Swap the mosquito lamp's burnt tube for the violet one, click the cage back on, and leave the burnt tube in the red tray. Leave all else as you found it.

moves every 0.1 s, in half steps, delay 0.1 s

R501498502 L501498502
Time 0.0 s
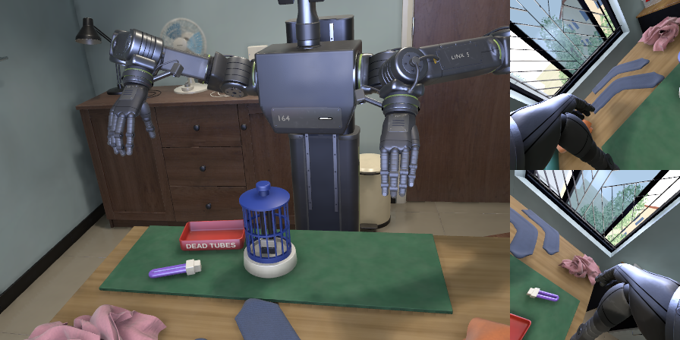C523 R432573472500600500468500405080t513490603i518589604m503590605r489590602l476588586e410537565 L553589436500600500532500595081t513510603i518411604m503410605r489410602l476412586e631547489

hold
Li501500500r500509501l500502501
Lm501500500r500536496l502520506
Li502500500m502500500r502554473l505545497
Lr502546457l506552474
Lr502522461l504535460
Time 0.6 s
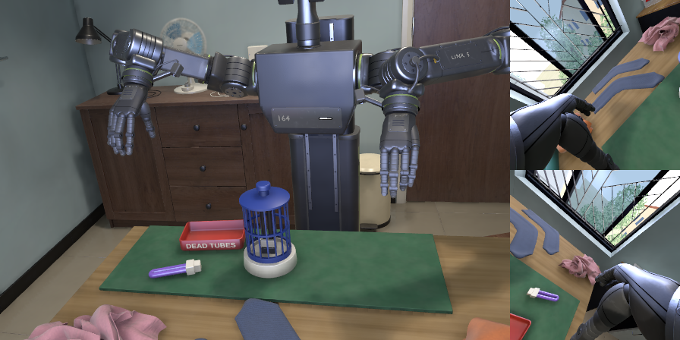C523 R432573472500600500468500405080t513490603i518589604m503590605r489590602l476588586e410536564 L553589436500600500532500595081t513510603i519411604m505410605r490456589l479444590e631547488

Lr501504479
Ll500501486
Lr500500498l501500498
Rt506503501i500503499m500501500 Lr500500496l500500498
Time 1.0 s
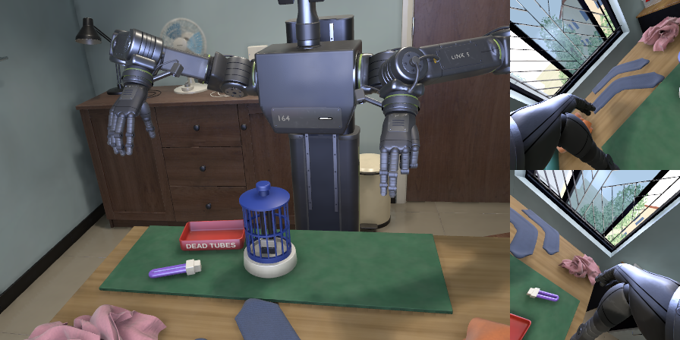C523 R432573472500600500468500405080t513490603i518589604m503590605r489590602l476588586e410536564 L553589436500600500532500595081t513511603i520411604m505410605r492467559l482468552e631547488

Rt531522501i501508497m500508499r500503499 Lr500499497
Rt549548489i503521488m500521494r499511496l498504498 Lr500500498l500499498
Rt544570472i504527481m500528489r497524487l495508494
Rt512577460i504524481m500526486r496526483l492513488
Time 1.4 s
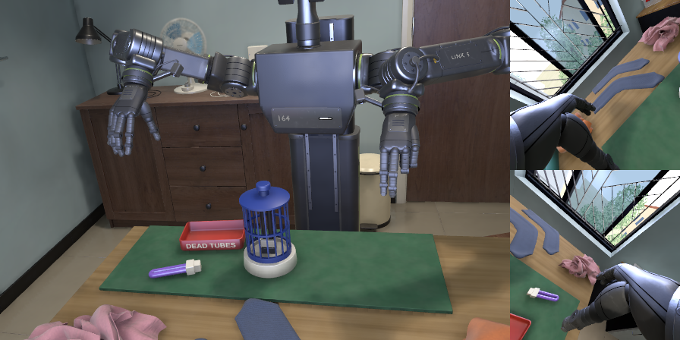C523 R432573472500600500468500405072t551517601i519602598m503603603r489596600l476589585e410536564 L553589436500600500532500595081t513511603i520411604m505410605r492466556l482467550e631547488

Rt490556468i502514486m500519486r497519486l492513488
Ri501503497m500508493r499507493l495507493
Rt490508497i501500500m501501499
Rt494499504i501492507m501478514r500489509l499498501
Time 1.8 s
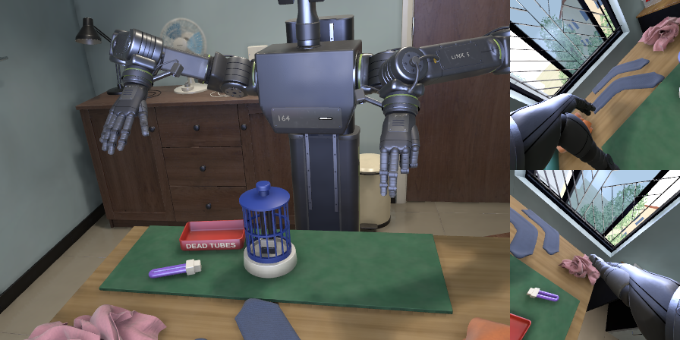C523 R432573472500600500468500405027t554582565i522619584m503626589r486619585l468601575e410536564 L553589436500600500532500595081t513511603i520411604m505410605r492467556l482467550e631547488

Rt492492510i502484513m501431511r503450516l502478512
Rt485486513i501477516m501412477r505418492l509443506
Rt481485511i501483511m500432454r505426458l513433478
Rt484489506i500489506r503460448l511453460
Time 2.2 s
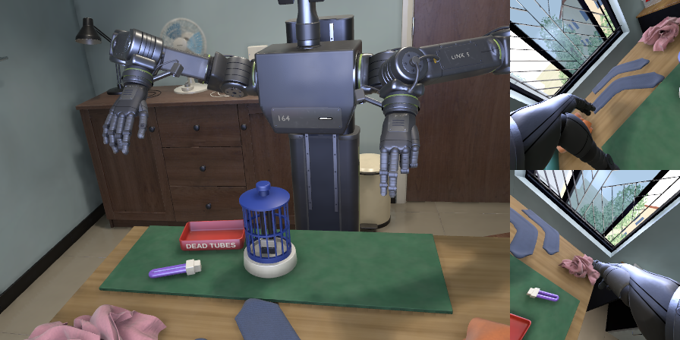C523 R432573472500600500468500405000t540575576i524601598m504545590r490553595l474563588e410536564 L553589436500600500532500595081t513511603i520411604m505410605r492467556l482467550e631547488

Rt490495502i500494502m500496480l506483466
Rt496498499i500497501m500500494l503500484
Rt499498500m500501495l501501495
R503500503
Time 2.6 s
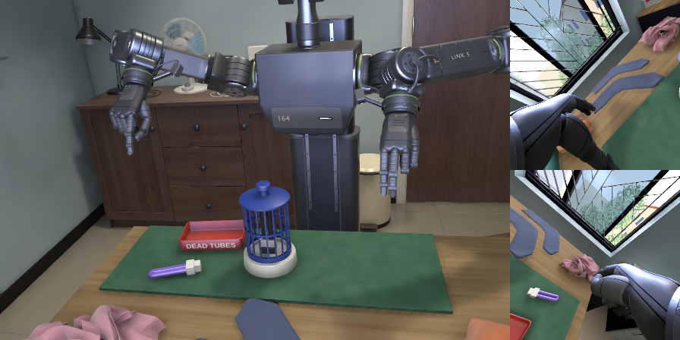C523 R432573472500600500468500405000t527567579i524592602m504533557r492531549l481531548e410536564 L553589436500600500532500595081t513511603i520411604m505410605r492467556l482467550e631547488

R511504500500500494500
R525508499501498485500
R542514497502498471500e501502491
R562520495502498461500e502502489
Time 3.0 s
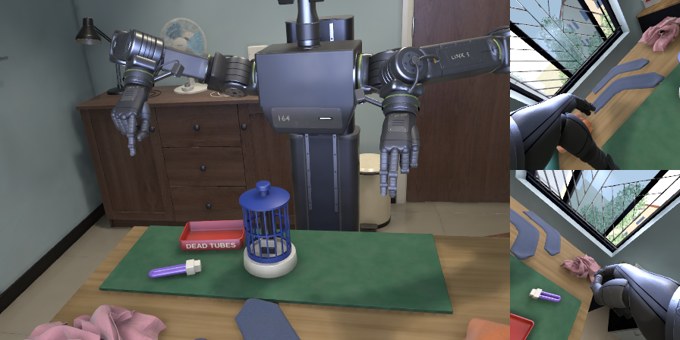C523 R434574472503600500468501405000t527566579i524593602m504534554r492531549l482531546e410537564 L553589436500600500532500595081t513511603i520411604m505410605r492467556l482467550e631547488

R581522495503500447500e502502484
R598520493507504433500e501506480
R610512492508508420500e502508478
R620502488512516408500e501510476
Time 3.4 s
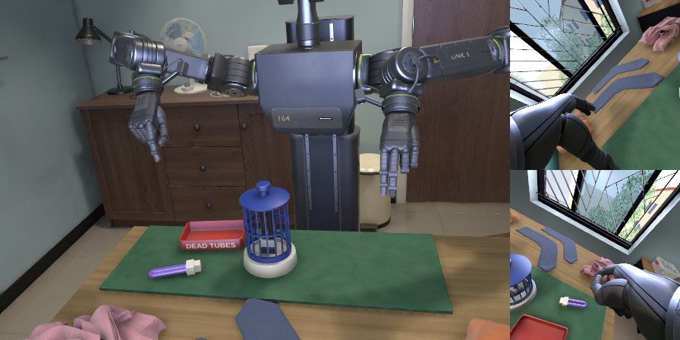C523 R450577471536593503471514405000t527566579i524593602m504534553r492531549l482531546e411537561 L553589436500600500532500595081t513511603i520411604m505410605r492467556l482467550e631546488

R622490483516524395500e503512473
R617476477521532387500e503516469
R604462464526542379500e503518469
R581454450535554373500e502522467
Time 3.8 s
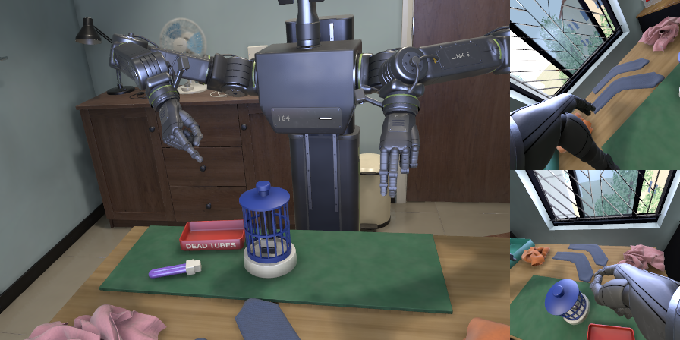C523 R472575467582557502474540412000t527566579i524592602m504534553r492531549l482531546e411539556 L553589436500600500532500595081t513511603i520411604m505410605r492467556l482467550e631547488

R553454432544568368500e504524464
R517464416552578367500e505528462
R482482402561590368500e507528461
R445508395568598371500e508526460
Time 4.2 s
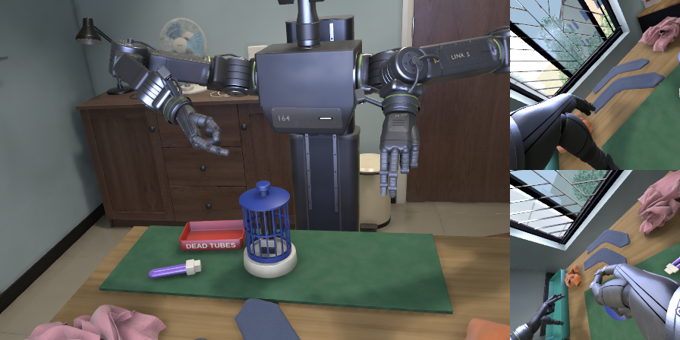C523 R481565455595489471489575435000t527566579i524592602m504534553r492531549l482531546e412543550 L553589436500600500532500595081t513511603i520411604m505410605r492467556l482467550e631547488

R415536395576606374500e510526460
R393564406582612379500e512524459
R383588425585616382500e513522461
R385610452588618389500e515522460
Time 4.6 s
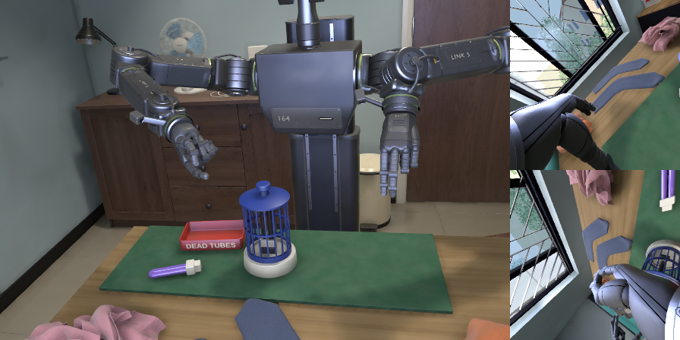C523 R465570435538463415525592471000t527566579i524592602m504534553r492531549l482531546e414547544 L553589436500600500532500595081t513511603i520411604m505410605r492467556l482467550e631547489

R397626484591614397500e517522459
R418634514592606405500e515526462
R444636539592596411500e513530467
R471630558591582418500e512532470
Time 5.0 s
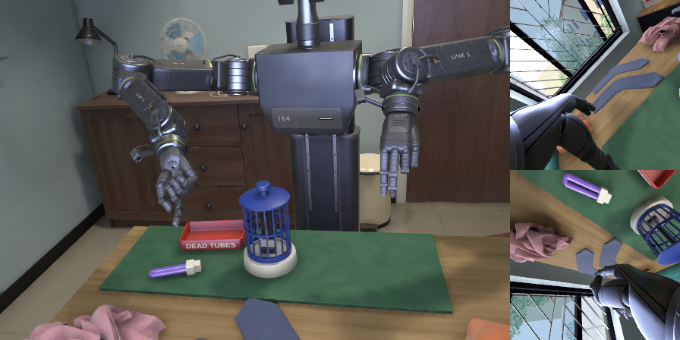C523 R446592431466512407564575487000t527566579i524592602m504534553r492531549l482531546e416551538 L553589436500600500532500595081t513511603i520411604m505410605r492467556l482467550e631547489

R494618569587568424500e510536475
R513600572581554426500e509538477
R529580570575542428500e508536482
R540558566568532431500
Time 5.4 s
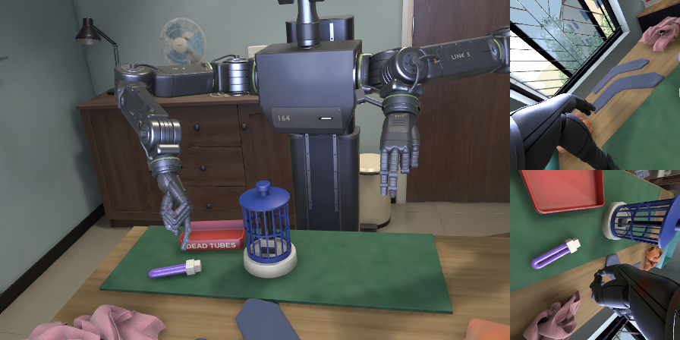C523 R444614443455570445588547488000t527566579i524592602m504534553r492531549l482531546e417557535 L553589436500600500532500595081t513511603i520411604m505410605r492467556l482467550e631547489

R546538558559526435500
R546520549549520438500e505534490
R543508539542516443500e505528492
R540498532534512449500e505526492
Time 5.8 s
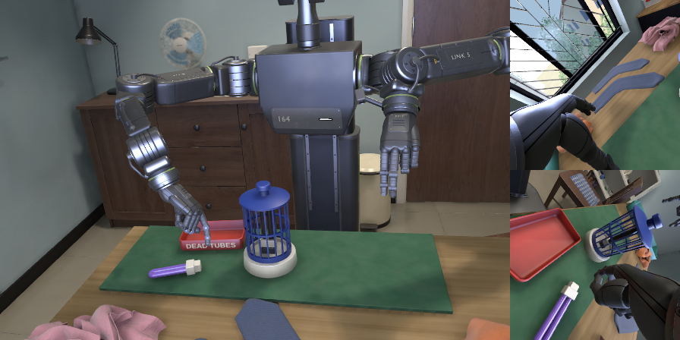C523 R452622454481596479597516484000t527566579i524592602m504534553r492531549l482531546e417563534 L553589436500600500532500595081t513511603i520411604m505410605r492467556l482467550e631547489

R533494524526508456500e503522492
R526490518521506464500
R518492514513504473500
R512492508509502484500
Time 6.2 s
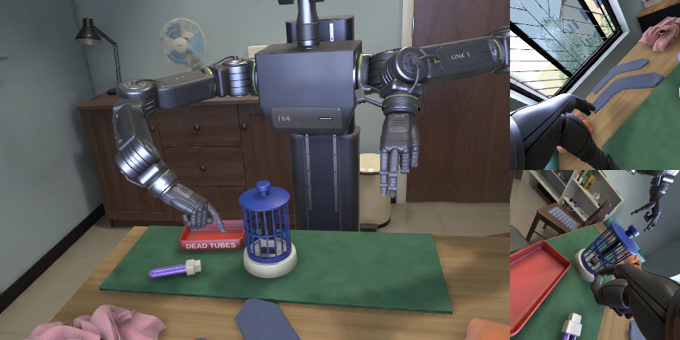C523 R459621458505600495598494480000t527566579i524592602m504534553r492531549l482531546e418566533 L553589436500600500532500595081t513511603i520411604m505410605r492467556l482467550e631547489

hold
hold
hold
hold
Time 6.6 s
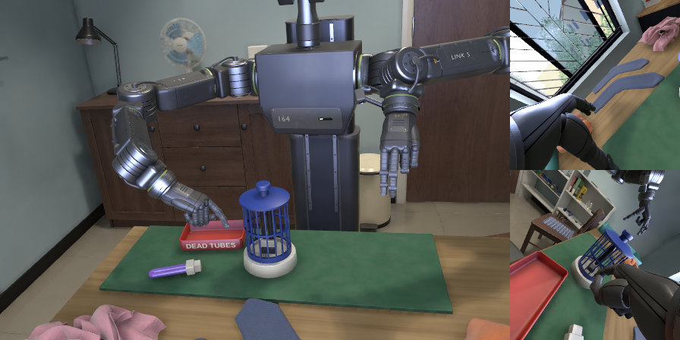C523 R460620459510599498597490480000t527566579i524592602m504534553r492531549l482531546e418566533 L553589436500600500532500595081t513511603i520411604m505410605r492467556l482467550e631547489

hold
R501498504
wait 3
R499526503 L474498510500508500500t500497501i500505501m500503500
R500550504 L444498521500516500500t500492501i500511501m500508500
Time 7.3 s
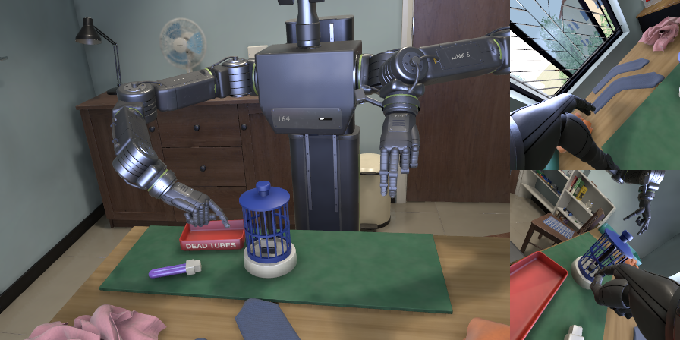C523 R460621459510599498597490480000t527566579i524592602m504534553r492531549l482531546e418567533 L552589436500600500533500595081t513510603i520412605m505411605r492467556l482467550e630547488

R500550504 L409498531500524500500t500489501i500514501m500512500
R499530503 L386498539500530500500t500488500i500512500m500512500e430472456
L375498543500530500500t500489500i500504500m500511500e416470453
L370498546500530500500t500495500i500504500m500505500e406470455
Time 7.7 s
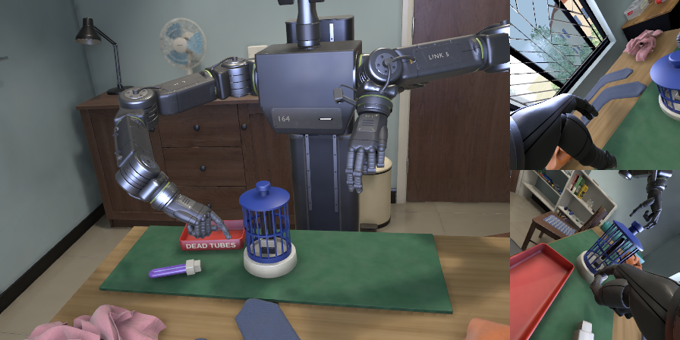C523 R460628459510599498597490480000t527566579i524592602m504534553r492531549l482531546e418570533 L535589442500600500547500588058t513497604i520427605m505425605r492467556l482467550e620542482

L370498546500528500500t500497500i500501500m500501500e400478457
L368498546499528503500t500491500i500505500m500503500r500500499l500500499e396480463
L370496546499528503500t500498500i500501500m500502500
L372498545499530503500t500492500i500504500m500505500
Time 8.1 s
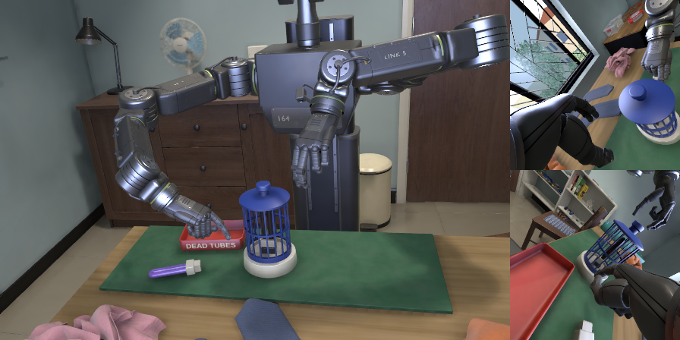C523 R460628459510599498597490480000t527566579i524592602m504534553r492531549l482531546e418570533 L513589449501600500561500580048t513490605i520430606m505428605r492467555l482467550e602538475

L386498539501530502500t500503500i500499500m500501500
L408498533501526502500l500500501
L442498522501518502500
L473498513m500499500
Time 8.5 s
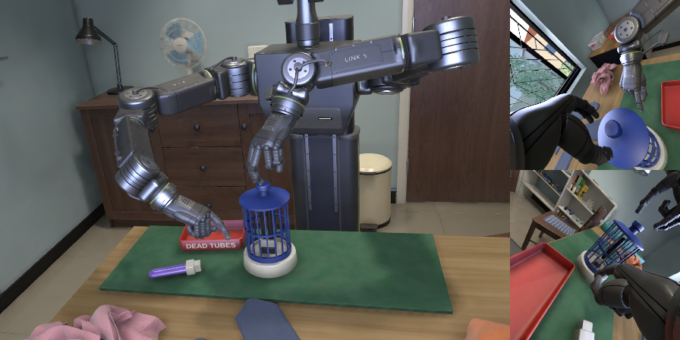C523 R460628459510599498597490480000t527566579i524592602m504534553r492531549l482531546e418570533 L496589455501600500572499569050t513492605i520429606m505430605r492467555l482467550e589538472

hold
hold
hold
hold
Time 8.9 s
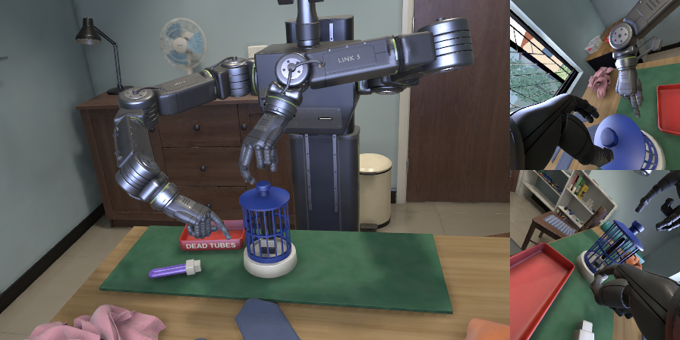C523 R460628459510599498597490480000t527566579i524592602m504534553r492531549l482531546e418570533 L494589455500600500573500568051t513492605i520429606m505429605r492467555l482467550e588539472

hold
hold
L503498501
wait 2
R515508501500502500500 L505510502t500496500i500504500m500504500
R529520497 L506522504498500501500t500488499i500505500m500506499l500500499e499504498
R540528498 L506534504t500498500i500501500m500502500
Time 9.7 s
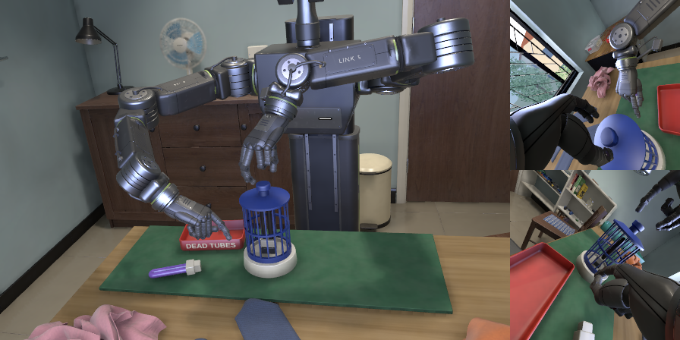C523 R462629459510599498597490479000t527566579i524592602m504534553r492531549l482531546e419571532 L495590455500600500573500568044t513489605i520432606m505432605r492467555l482467550e588539472

R539528496 L503538503t500492499i500504499m500504499
R537522496 L503536503t500503501i500501500m500500501l501500500
R531514497 L503530503t500502500i500501500
R521512498
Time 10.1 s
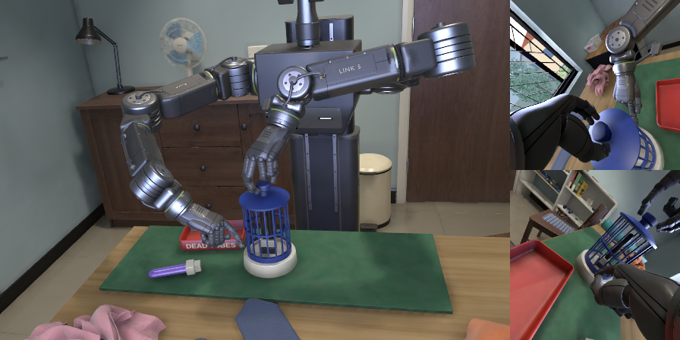C523 R467633458510599498597490479000t527566579i524592602m504534553r492531549l482531546e420573530 L495596455500600500573500568039t513486605i520434605m505434605r492467555l482467550e588541471

R511516500e508506493
R501522502e506510493 L501502502
R495526504e505512496 L501500502
R493528505e504514499
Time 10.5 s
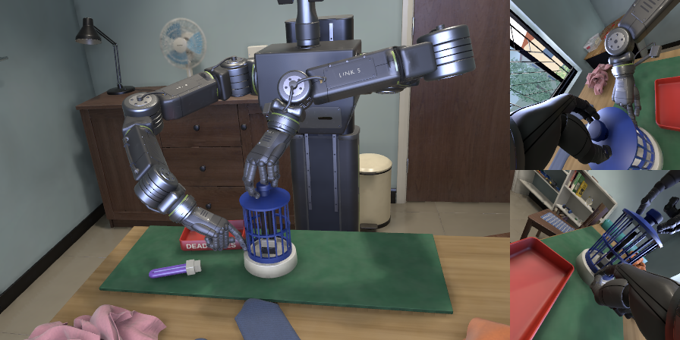C523 R468635458511599497597488479000t527566579i524594601m504534553r492531549l482531546e421574529 L495597456500600500573500568042t513488604i520434605m505433606r492467555l482467550e588542471

R493530505e505514496
Ri500496502
Ri500493503
Ri500491504
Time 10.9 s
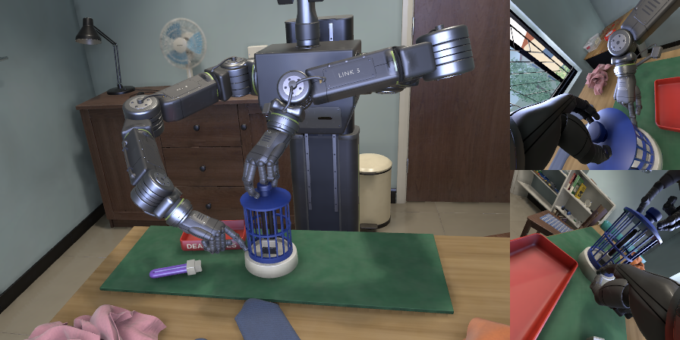C523 R467637458514599497597486479000t527566579i524601598m504534553r492531549l482531546e421575530 L495597456500600500573500568042t512488604i520434605m505433606r492467555l482467550e588542471

Ri500489505
Ri500487506
Ri500486506
Ri500485506
Ri500484506
Ri500483506
Ri499482507 L501500497
Ri499481507
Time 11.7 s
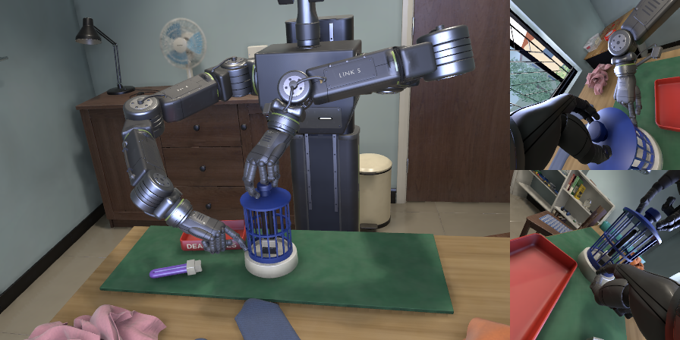C523 R467637458514599497597485478000t527566579i525599599m504534553r492531549l482531546e421576530 L495597455500600500573501568042t512488604i520434605m505433606r492467555l482467550e588542471

Ri499480507
L502500499
Ri499479507
Ri499478507
Ri499477507 Lt500494500i500506500m500506500
Ri499477507 Lt500489500i500511500m500512500
Ri499476507 Lt500488500i500512500m500513499
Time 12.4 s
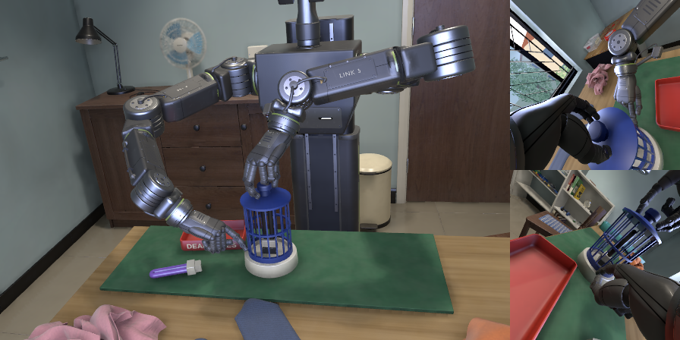C523 R467637458515599497596485478000t527566579i525598599m504534553r492531549l482531546e421576530 L495597455500600500573501568040t513488604i520434605m505434606r492467555l482467550e588542471

Ri499477507 Lt500489500i500506500m500506499
Ri499477507 Lt500502500i500506500m500505500
Ri498476507 Lt501492498i499505499m500504499
R499522503i498474506 Lt502483494i499509497m500509496r500500498l500500498
Ri497473506 Lt503474490i498511495m500511494
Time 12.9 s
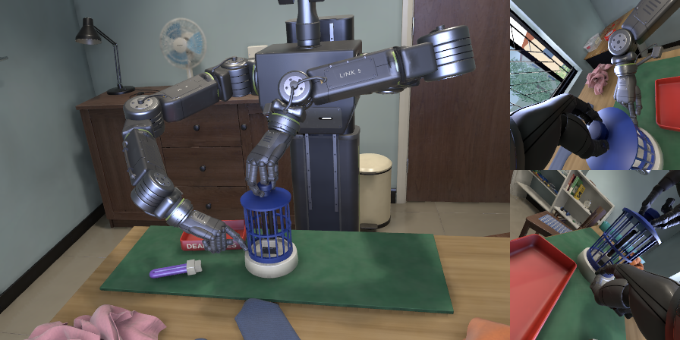C523 R468637458515599497596485478000t527566579i525598600m504534553r492531549l482531546e421576530 L495597455500600500573500568022t512480605i520445606m505446606r492467555l482467550e588542471

Ri497472506 Lt503476491r500500497
Lt502476491i498513496m499512495l501500498
Ri497471506 L500492500t502477492r500500498
Ri497470506 L500486500r500500498l501500498
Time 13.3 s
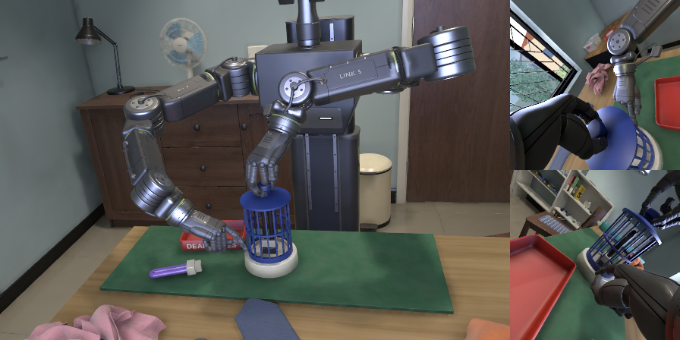C523 R468636458515599497596485479000t527566579i525597600m504534553r492531549l482531546e421576530 L496598455500600500573500568018t513477604i520445605m505447605r492467552l483467547e588542471

Ri496469506 L500478500r500500498l500500498
L500474500
Ri496471506 L500474500m500510496r500500498l500500498
Ri496470506 L500470500
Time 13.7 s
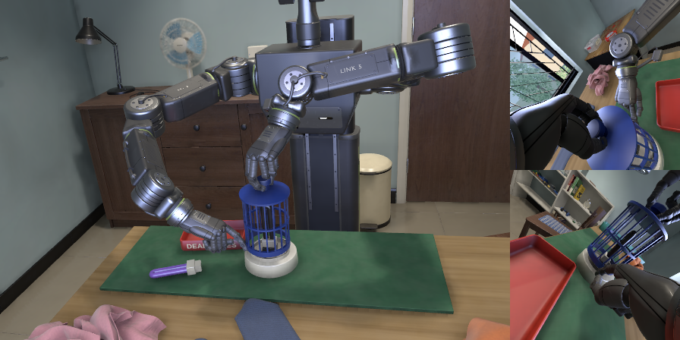C523 R468636458515599497596485479000t527566579i525596600m504534553r492531549l482531546e421576530 L496594455500600500573501568017t513476604i520446605m505448605r492467550l482467545e588541471

L500472500
L500482500
Li498514496r500499499l500499499
hold
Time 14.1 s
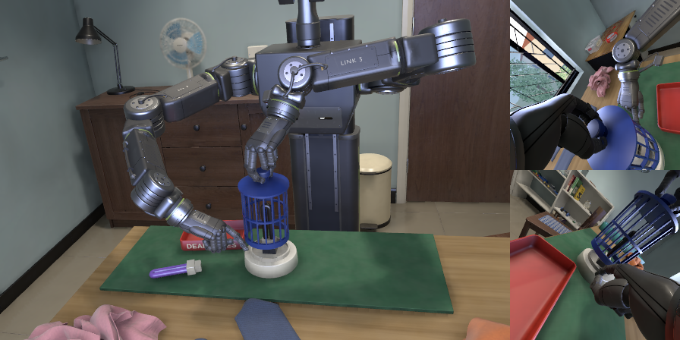C523 R468636458515599497596485479000t527566579i524596600m504534553r492531549l482531546e421576530 L496590456500600500573501568017t513476604i520446605m505448605r492467549l482467544e588539472

R497524503i497470506
hold
Lr499499499l500499500
hold
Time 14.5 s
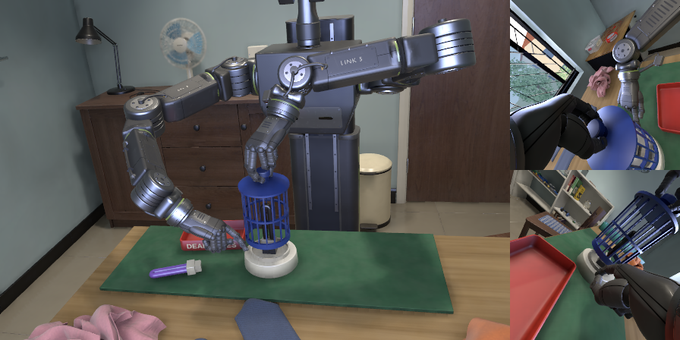C523 R468636458515599497596484479000t527566579i525596600m504534553r492531549l482531546e421576530 L496590455500600500573501568016t513476604i520446605m505448605r492466548l482466543e588539472

L497500499
Ri497469506
Li498514495r500499500
hold
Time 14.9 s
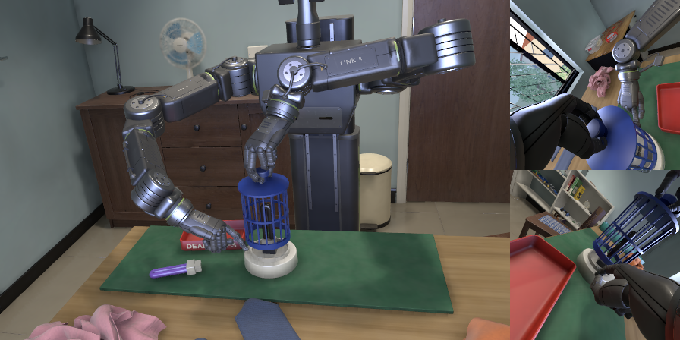C523 R468636458515599497596484479000t527566579i525595601m504534553r492531549l482531546e421576530 L495590455500600500573501568016t513476604i520446605m505448605r491465547l482465543e588539472

hold
Ri496469505 L498472501497500499500e497478508
R497524503 L498442501495500498500
R499518503i496468505 L499406503493500498500
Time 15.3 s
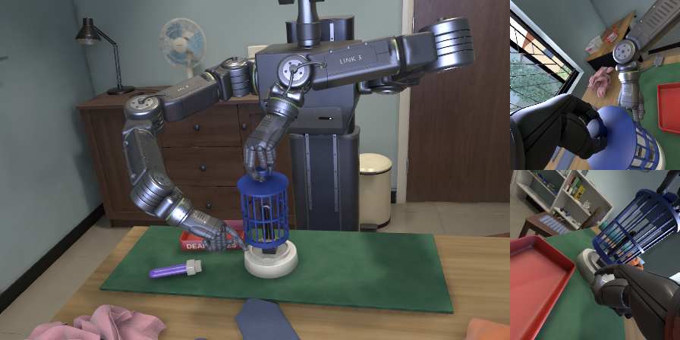C523 R468636458515599497596484479000t527566579i525595601m504534553r492531549l482531546e421576530 L495587455500600498573501568016t512476604i521446605m505448605r491464547l482465543e588537473

R501512504 L504388499492500497500
R505502502 L517384487492500497500
R505492502 L536394471492500497500
R503480501 L564428450e551488515
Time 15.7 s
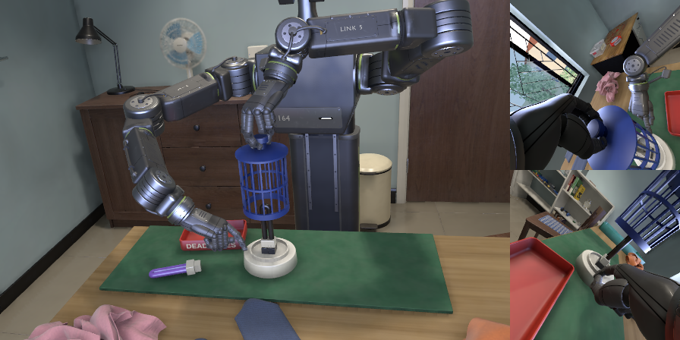C523 R469635458514599498597485479000t527566579i524589603m504534553r492531549l482531546e421575530 L497570454502600494573503568016t512476604i521446605m505448605r491464547l482465543e588531475

R500470500i497475502 L589466430e572510509
R501464502i499493500 L602508420e581530503
R504462500i502516498 L602536420e577544500
R511474496i503521497 L585568436e563552497
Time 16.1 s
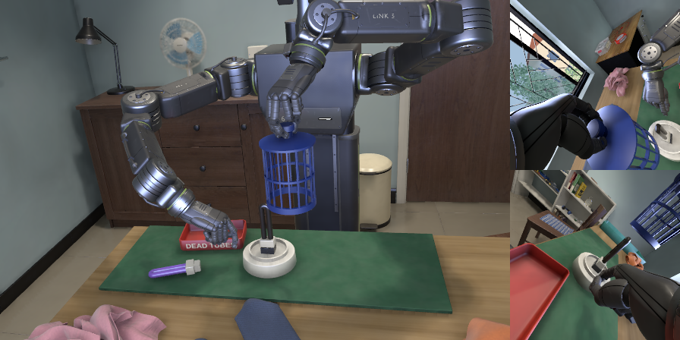C523 R469630458511599498597489479000t528565580i522572606m504534553r492531549l482531546e421571530 L513566440502600493573503568016t512476604i521446605m505448605r491464547l482465543e602533477

R518486487i502518497 L561594453e547556495
R529496476i501511497 L535616474e531556490
R535500469501500502500 L517626489e517556487
R538502466 L506630500e508552486
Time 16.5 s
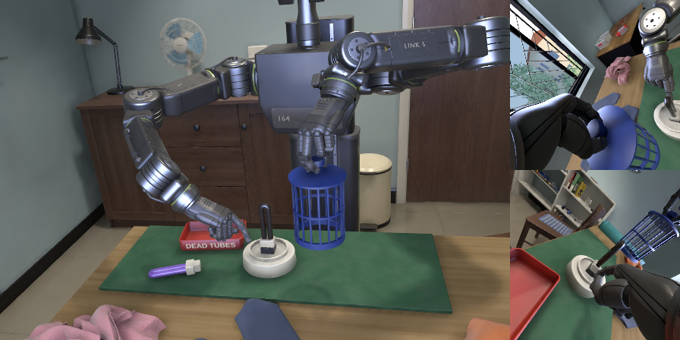C523 R472628455510599498597490479000t527565580i524590602m504534553r492531549l482531546e422570528 L521581434502600493573503568016t512476604i521446605m505448605r491464547l482465543e608540477

R537504469 L503626503e501550487
R526510479 L501600504
R514514491 L500570504
R504512499 L500542504
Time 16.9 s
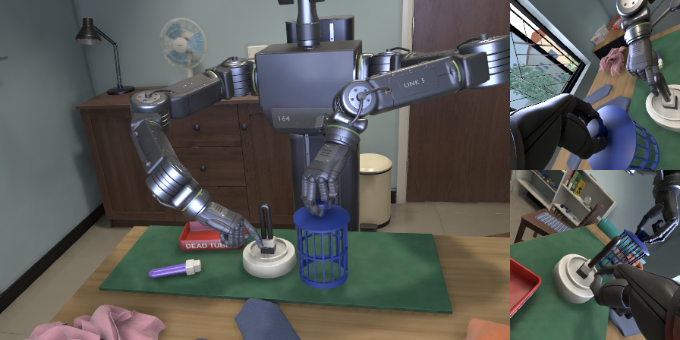C523 R478630449509600498597491479000t527565580i524592602m504534553r492531549l482531546e428571521 L521602434502600493573503568016t512476604i521446605m505448605r491464547l482465543e609550474

L500526504
hold
hold
hold
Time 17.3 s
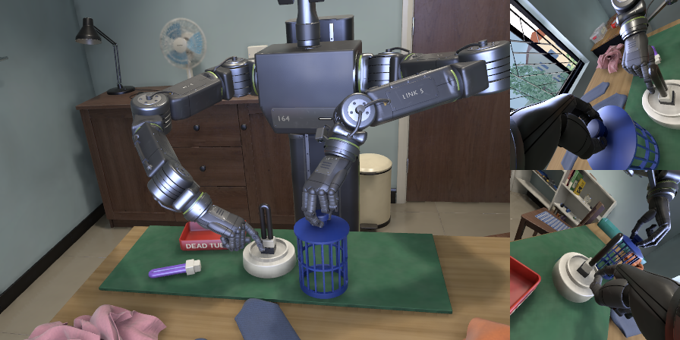C523 R478630449509600498597491479000t527565580i524592602m504534553r492531549l482531546e429572521 L521606434502600493573503568016t512476604i521446605m505448605r491464547l482465543e609551474

hold
Lt504478492i497514495
hold
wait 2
Lt502489497i498507498m500505498
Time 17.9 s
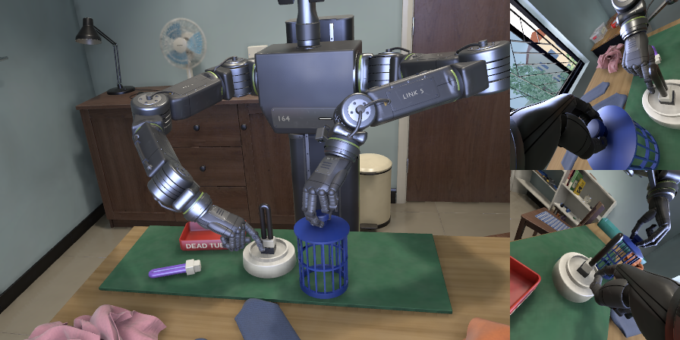C523 R478630449509600498597490479000t527565580i524592602m504534553r492531549l482531546e429572521 L521606434502600493573503568016t513476604i521446605m505448605r491464547l482465543e609551474

R499500503 Lt499500500i500501500m500500501
Lt500501500i500499500m500499500
Lt499502500i500499500m500498500
Lt500502500i500498500m500498499
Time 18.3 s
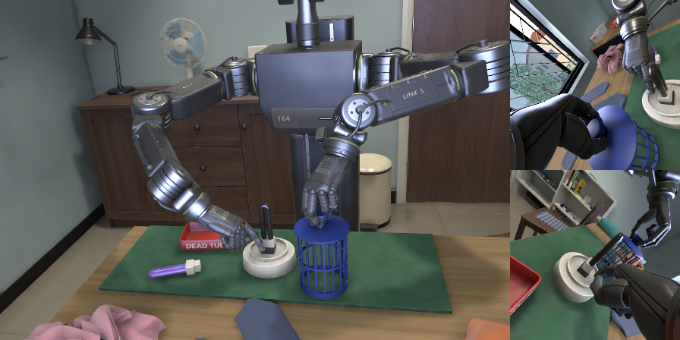C523 R478631449509600498597490479000t527565580i524592602m504534553r492531549l482531546e429572521 L521605434502600493573503568019t513477604i521445605m505447606r491464547l482465543e609551474

Lt500503500i500497500m500497499
Lt500510501i500490500m500489500r500500501l500500501
Lt500515500i500485499m500484499r500501505l501502503
Lt500517501i499485500m500488500l501502504
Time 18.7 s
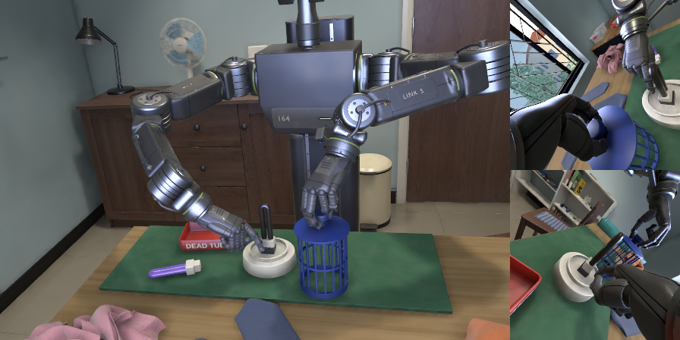C523 R478631449509600498597490479000t527565580i524592602m504534553r492531549l482531546e429572521 L521605434502600493573503568033t513482604i521436605m505436605r491465549l482465544e609551474

L501502502t500515500i498489499m500495500r500501503l500501502
Lt500511500i499499500m500501500r500500502l500500501
Li500504500r500500502l500500501
Lt501500500i500503501r500500504l500501503
